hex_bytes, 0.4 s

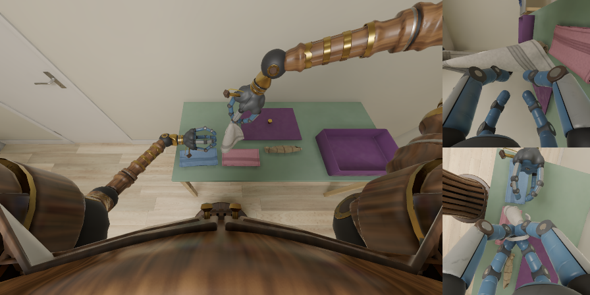R 69 552 442, -34 94 0, 50 19 85, 4, tips 0 -13 176, 10 -4 174, -1 11 174, -12 2 176. L -47 774 465, 100 6 6, 0 70 -71, 43, tips 0 31 179, 31 0 179, 0 -31 179, -32 0 179. Base. Head 0 62. Camera 1786, 0 89 47, 100 0 0

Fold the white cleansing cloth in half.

7FC7F58087FE7FFA30FFF80080080080080080080080080080080080081B7E28428268007FAC7F800800800800800800800800800800800800800800800800800
